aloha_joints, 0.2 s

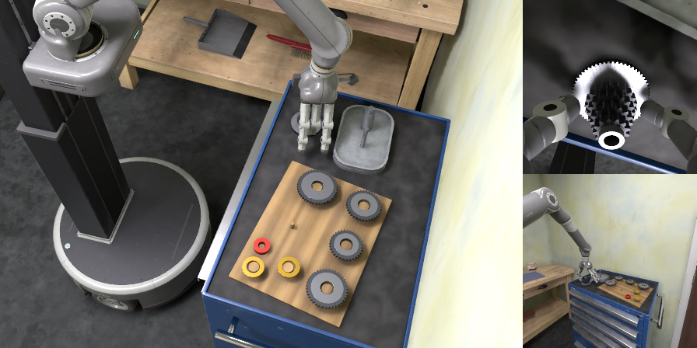R joints -14 49 -8 90 -10 57 60, 629 75 38, -12 -5 -99, 33 -94 1, 59, tips 0 -42 175, 30 108 169, 0 41 178, -30 108 169. Torso joints 923. Base. Camera 739 -867 1210, -13 52 -84, 97 25 0
[-0.246, 0.847, -0.141, 1.566, -0.171, 1.003, 1.049, 0.39, 0.000, -0.042, 0.175, 0.030, 0.108, 0.169, 0.000, 0.041, 0.178, -0.030, 0.108, 0.169, 0.923, 0.000, 0.000, 0.000]

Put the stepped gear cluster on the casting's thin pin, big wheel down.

[-0.207, 0.750, -0.102, 1.746, -0.058, 0.709, 1.079, 0.40, 0.000, -0.043, 0.176, 0.030, 0.123, 0.159, 0.000, 0.041, 0.178, -0.030, 0.123, 0.159, 0.923, 0.000, 0.000, 0.000]
